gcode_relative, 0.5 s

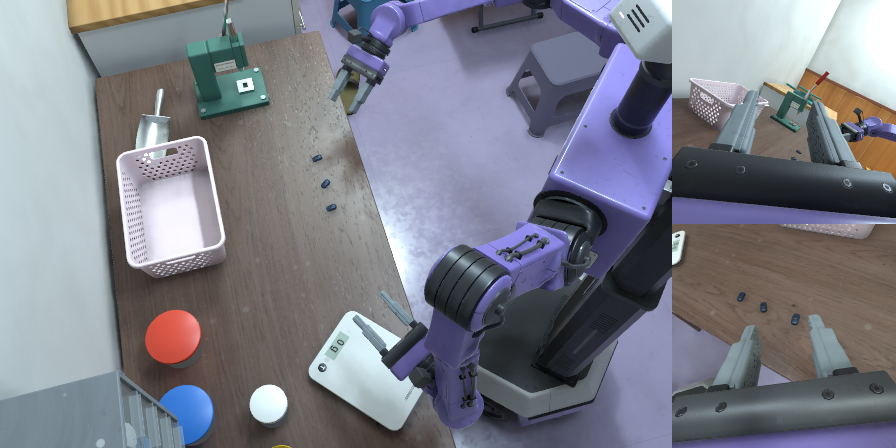R 618 -1 131, 11 85 -52, 99 -14 -2, 50. L 293 452 255, 93 -26 25, -33 -91 27, 51. Camera 111 803 1322, 27 -38 -88, -86 -51 -4

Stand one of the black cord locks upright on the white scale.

T1 G91 G1 X17.5 Y67.8 Z-61.0 A-4.8 B-0.2 C-16.7 S49.8
T2 G91 G1 X46.9 Y-46.1 Z-25.7 A-26.4 B-11.3 C1.0 S50.8
